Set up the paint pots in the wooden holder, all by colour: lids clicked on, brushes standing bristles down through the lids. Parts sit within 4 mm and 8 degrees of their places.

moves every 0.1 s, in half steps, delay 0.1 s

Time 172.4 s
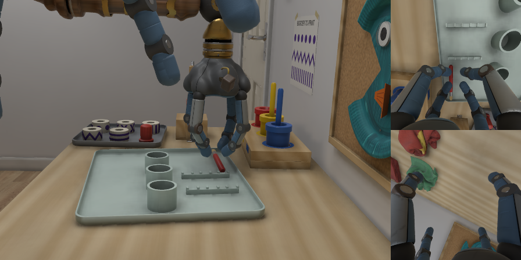C513 R479509324528593476542511590195t500390679i609500679m500609679r391500679e361462313 L509563462500600500438500422036t500528679i528499679m500472679r472500679e406478465

L503532506
L496524501
L492514503
L494506503
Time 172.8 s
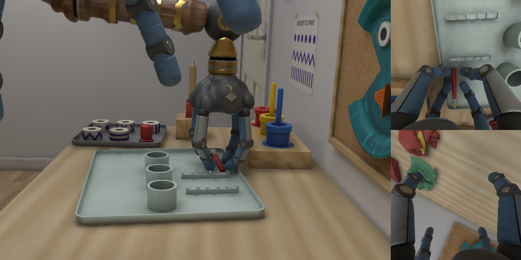C513 R479509324528593476542511590195t500390679i609500679m500609679r391500679e361462313 L511571463500600500436500423036t500528679i528499679m500472679r472500679e409477465

hold
Li500501500r499501500
Lt500497500i497501500m501503500r503501500
Lt500495500i495501500m501505500r505501500
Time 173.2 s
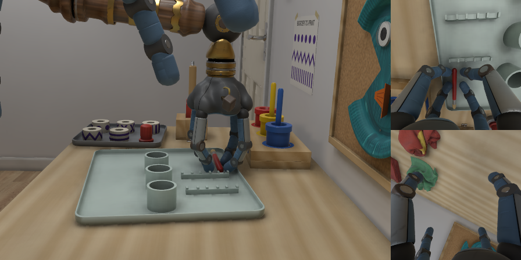C513 R479509324528593476542511590195t500390679i609500679m500609679r391500679e361462313 L511571463500600500436500423035t500527679i527499679m499472679r473499679e409477465

Lt500495500i495500500r505500500
Lt500495500i495500500m500505500r505500500
Lt500495500i495500500m500505500r505500500
Lt500499499i497500499m500503499r503500499
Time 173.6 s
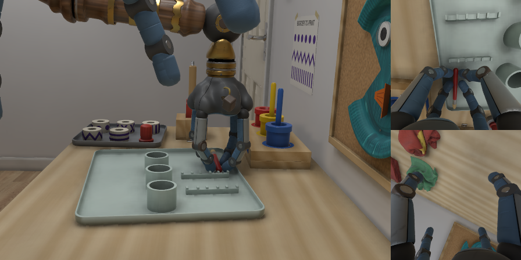C513 R479509324528593476542511590195t500390679i609500679m500609679r391500679e361462313 L511571463500600500436500423024t500521679i522500679m500478679r478500679e409477465

Lt500496498i493500497m500507497r506500497
Li493500496m500506496
Lt500496498i495500497
Li496501498m499504498
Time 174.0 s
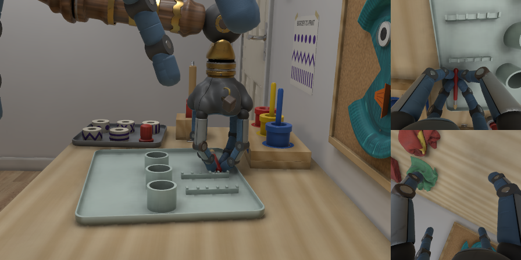C513 R479509324528593476542511590195t500390679i609500679m500609679r391500679e361462313 L511571463500600500436500423017t500519678i518499678m501482677r482501677e409477465

Lm498502499
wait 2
L497500503t500497499i497503499
L497498503
hold
L497496503
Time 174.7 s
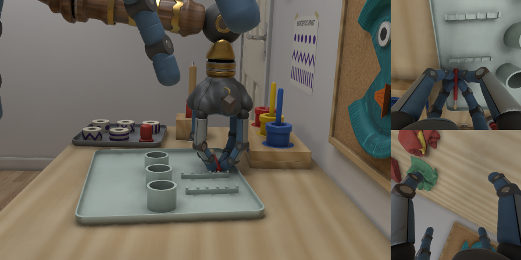C513 R479509324528593476542511590195t500390679i609500679m500609679r391500679e361462313 L511571463500600500436500423016t500518678i517499677m501483677r483501677e409477465

L497492503
L499486501t500497498i497503498m498501500r503498499
L499474501m499502500
L499462501i497502499
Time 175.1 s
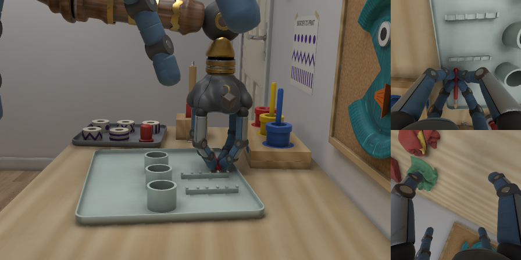C513 R479509324528593476542511590195t500390679i609500679m500609679r391500679e361462313 L511570463500600500436500423014t500517677i516500677m500483677r484501677e408477465

L499458501
L499462501
L499478501t500499500i497499498m500504498r503500498
hold
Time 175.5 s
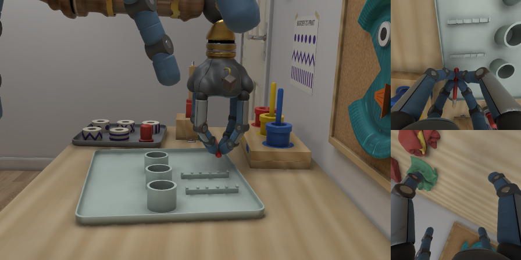C513 R479509324528593476542511590195t500390679i609500679m500609679r391500679e361462313 L511561463500600500436500423013t500516676i516501677m500483677r484500677e407478465

hold
hold
hold
L497496503
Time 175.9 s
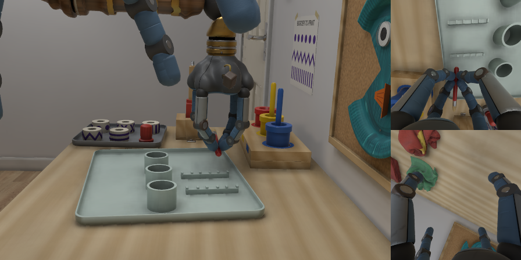C513 R479509324528593476542511590195t500390679i609500679m500609679r391500679e361462313 L511561463500600500436500423012t500516677i514499676m501485677r485501676e407478465

L497494503
L499492501
L499488501
L500470503
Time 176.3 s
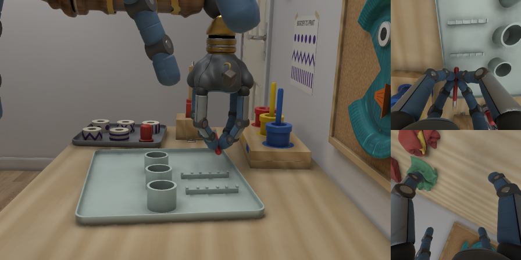C513 R479509324528593476542511590195t500390679i609500679m500609679r391500679e361462313 L511560463500600500436500423012t500516677i514499676m501485677r485501676e406478465

L499452504500504500500
L500450506504518496500
L501458510510536490500
L502466516514554486500
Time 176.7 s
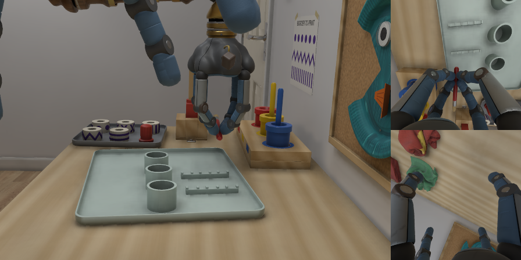C513 R479509324528593476542511590195t500390679i609500679m500609679r391500679e361462313 L511551463502600501431502427012t500516677i514499676m501485677r485501676e405478465

L502470516518564484500e469518531
L503472514523566486500
L504470516524566487500
L504472516525566488500
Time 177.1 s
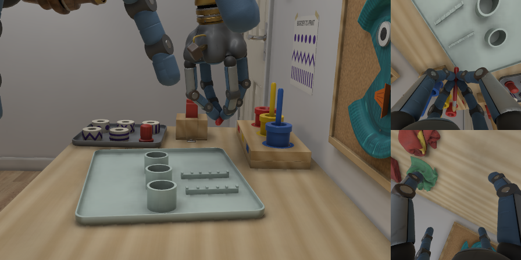C513 R479509324528593476542511590195t500390679i609500679m500609679r391500679e361462313 L512544466516598511407519467011t500516677i514499676m501485677r485501676e398483473

L504474516530564490500
L504476516534562491500
L503478517535562493500
L504480518537560494500
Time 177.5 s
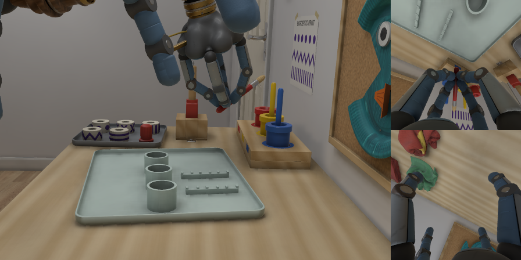C513 R479509324528593476542511590195t500390679i609500679m500609679r391500679e361462313 L514538470531592522406527521011t500516677i514499676m501485677r485501676e392486482

L506482520540558497500
L507482521541556498500
L507484524544556498500
L509486525548554500500
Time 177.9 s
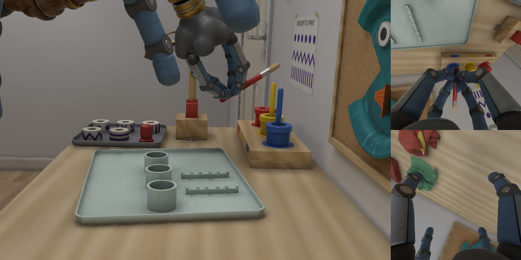C513 R479509324528593476542511590195t500390679i609500679m500609679r391500679e361462313 L516533474546584531427515567011t500516677i514499676m501485677r485501676e387487490

L510486527550552501500
L509488528552550504500
L510490530554546505500
L512492531554544505500
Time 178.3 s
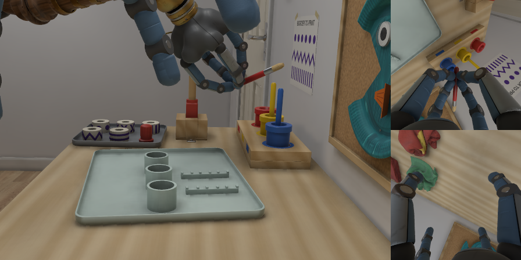C513 R479509324528593476542511590195t500390679i609500679m500609679r391500679e361462313 L519530480559571539461483590011t500516677i514499676m502485677r485501676e383488497

L513494532557542505500
L512494534559540508500
L513494532559538508500
L513496532561534509500
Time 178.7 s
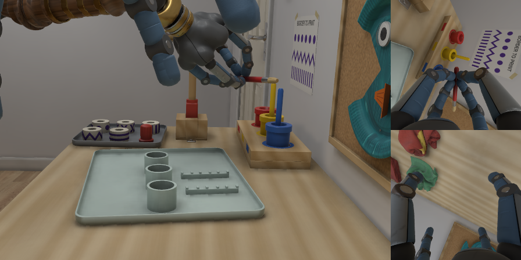C513 R479509324528593476542511590195t500390679i609500679m500609679r391500679e361462313 L522528487569556546493442581011t500516677i514499676m502485677r485501676e381488501

L512496531562532511500e499500518
L512496531565528511500
L512496531565526511500
L510496532567522512500
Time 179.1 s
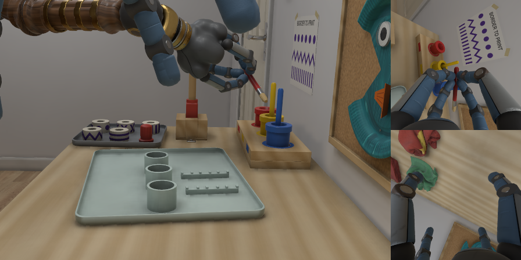C513 R479509324528593476542511590195t500390679i609500679m500609679r391500679e361462313 L526527494577539551516411543011t500516677i514499676m502485677r485501676e380488506

L512496531567520512500
L512496531567518512500
L513496532568514514500
L513496532569510515500
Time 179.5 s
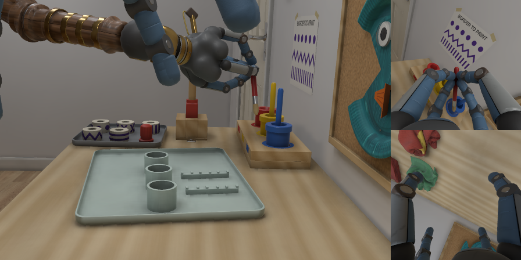C513 R479509324528593476542511590195t500390679i609500679m500609679r391500679e361462313 L529525501582520554529405490011t500516677i514499676m502485677r485501676e379488507

L514496534565506514500
L520494551551502511500
L530488566533502507500
L537484582517502503500
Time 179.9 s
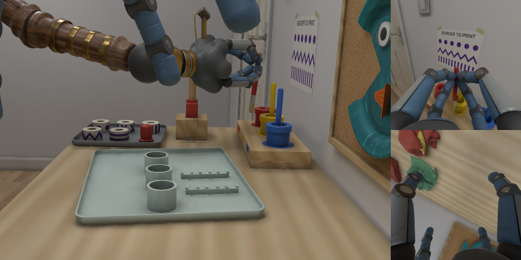C513 R479509324528593476542511590195t500390679i609500679m500609679r391500679e361462313 L533524509583503555538425446011t500516677i514499676m502485677r485501676e381488503

L540484593
L535494579
L523504556
L510504530
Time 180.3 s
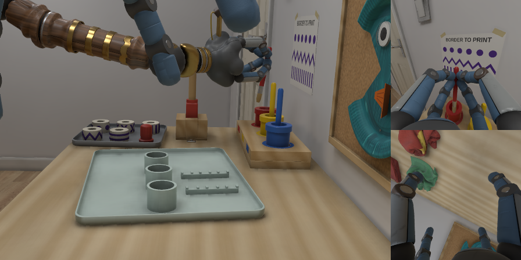C513 R479509324528593476542511590195t500390679i609500679m500609679r391500679e361462313 L542521527584500555539430440011t500515677i514499676m502485676r485501676e385488499

hold
hold
hold
hold
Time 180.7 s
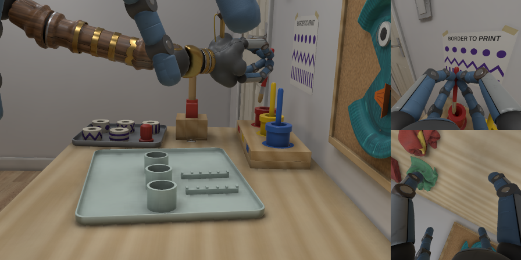C513 R479509324528593476542511590195t500390679i609500679m500609679r391500679e361462313 L544522530584500554539430440011t500515676i514500675m502485676r485501676e386488497

L500498500
hold
L497498500
hold
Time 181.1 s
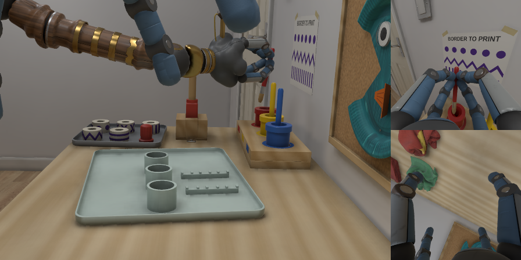C513 R479509324528593476542511590195t500390679i609500679m500609679r391500679e361462313 L544522530584500554538430440011t500515676i514500675m502485676r485501676e386488497

hold
hold
hold
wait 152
L517502506497506503500
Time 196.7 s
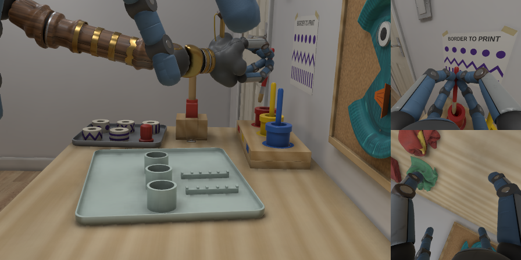C513 R479509324528593476542511590195t500390679i609500679m500609679r391500679e361462313 L544522530584500554538430440011t500515676i513500675m502485676r485501676e386488497

L534506508497514506500
L530516510497514506500
L518526507497510503500
L504532504499506501500
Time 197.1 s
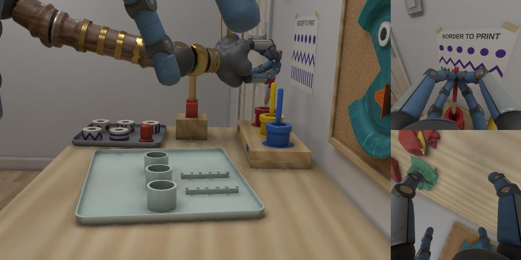C513 R479509324528593476542511590195t500390679i609500679m500609679r391500679e361462313 L550524531588503548536430439011t500515676i513500675m502485676r485501676e389488494

L493534501
L489536500
L489534500
L492534500
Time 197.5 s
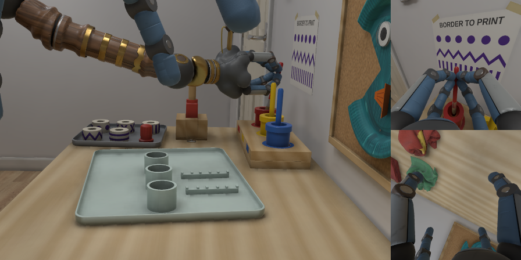C513 R479509324528593476542511590195t500390679i609500679m500609679r391500679e361462313 L550532531589504546535430438011t500515676i513500675m502485676r485501676e392487493

L492534500
L493526501
L494520500
L494516500
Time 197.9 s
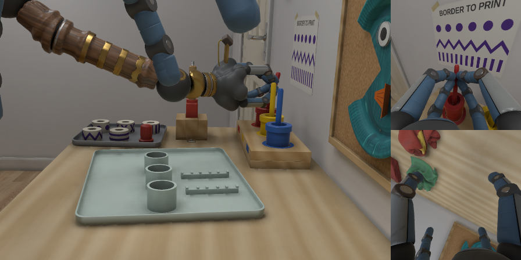C513 R479509324528593476542511590195t500390679i609500679m500609679r391500679e361462313 L548539531589504546535430438010t500515676i513500675m502485676r485502676e394487492

L494514500
hold
L499500501
hold
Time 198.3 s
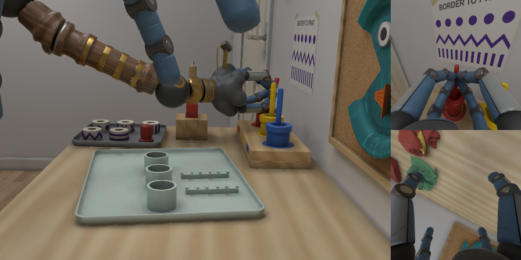C513 R479509324528593476542511590195t500390679i609500679m500609679r391500679e361462313 L548542530589504546535430438010t500515676i513500675m502485676r485502676e395486492

hold
hold
Lt500501501i502500501m498500500r500498500
L496498501499500501500t500505502i506500503m498495502r496498502
L496494501499498510500t500511502i513500503m498489502r489498502e489502492
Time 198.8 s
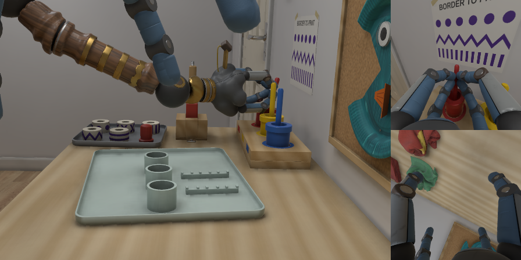C513 R479509324528593476542511590195t500390679i609500679m500609679r391500679e361462313 L548542531589504546535430438012t500516677i514500676m501485676r484501677e395486492

L494490500497498517500m499489502r489499502
L496488499496500521500
L497488500496500521500i503500501r497500501
L499488499496500518500e494498480
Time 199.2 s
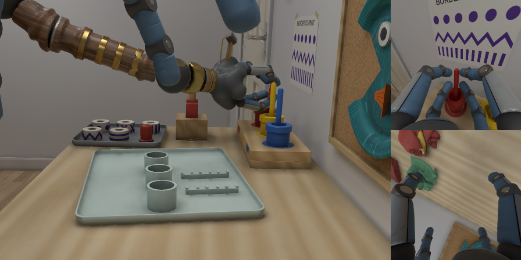C513 R479509324528593476542511590195t500390679i609500679m500609679r391500679e361462313 L547541530587517546545434440033t500526679i526500678m500474679r474500679e391487492

L497492500497500514500e498496476
L497496497
hold
hold
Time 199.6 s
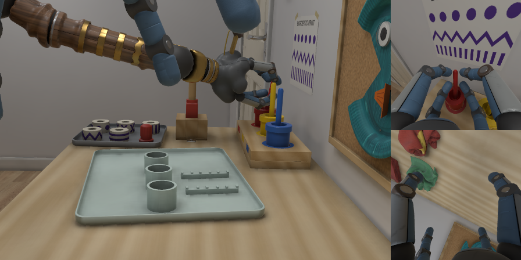C513 R479509324528593476542511590195t500390679i609500679m500609679r391500679e361462313 L547540530586524546550437441034t500526679i527500679m500473679r473500679e389487490

L497498503
L500502506503500494500
L504506507504500490500
L504504504
L500500500501500499500
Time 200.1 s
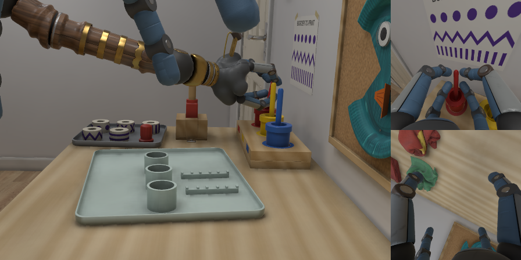C513 R479509324528593476542511590195t500390679i609500679m500609679r391500679e361462313 L548541531586520546547436440034t500526679i527500679m500473679r473500679e391487489

L497498500
Lt500498500i497500500m500503500r503500500
Lt500495500i495500500m500505500r506500500
Li494500500m500505500
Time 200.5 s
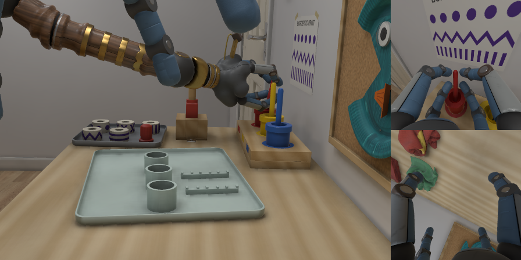C513 R479509324528593476542511590195t500390679i609500679m500609679r391500679e361462313 L548541531586520546547436439033t500526679i526500679m500474679r474500679e392487489

Lt500495500i494500500m500505500r506500500
Lt500499500i497500499m500502499r503500499
Lt500497498i494500496m500506497r507500496
Lt500494496i490500494m500510494r510500494
